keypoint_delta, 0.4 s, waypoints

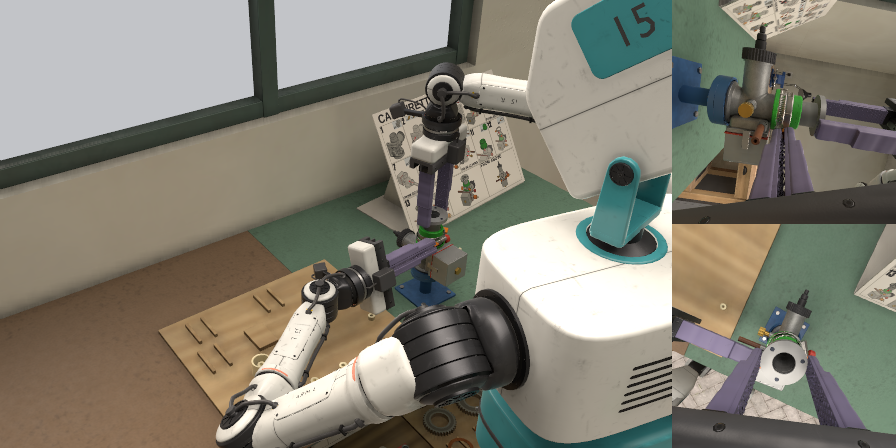R 189 717 1125, 0 100 0, 58 0 81, 57. L 178 766 1080, 78 -1 63, -20 -95 24, 3. Base. Camera 914, 0 55 83, 100 -1 0

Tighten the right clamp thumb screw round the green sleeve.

R500500500505499509495499492 L503500497502503498497496503 B500500500
